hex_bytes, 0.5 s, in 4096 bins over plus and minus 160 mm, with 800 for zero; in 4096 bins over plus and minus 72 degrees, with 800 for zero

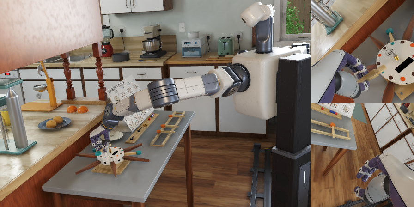R 403 577 2017, 0 100 0, -61 0 80, 17, tips 15 31 124, 24 63 126, 6 64 125, -10 40 66, -21 39 60. L -291 653 1433, 1 100 1, 89 0 -46, 6, tips 15 -36 124, 24 -58 126, 7 -57 125, -10 -43 56, -22 -42 51. Base. Camera 1593, -2 30 95, 100 8 0

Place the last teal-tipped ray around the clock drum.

800800800800800800D0F80080080080080080080080080080080080080080080067678ABBC80A7FC72DFFF800800800800800800800800800800800800800800800800800800
